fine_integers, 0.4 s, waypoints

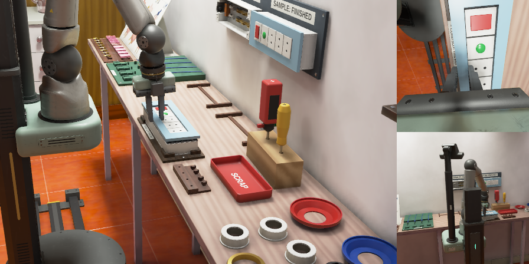R 273 -209 70, 6 1 -100, 100 1 6, 20. Base. Camera -59 -1523 619, 30 86 -40, 95 -32 3
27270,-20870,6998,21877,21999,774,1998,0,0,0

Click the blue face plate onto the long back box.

27329,-20927,6897,21765,21902,852,871,-2,-18,0
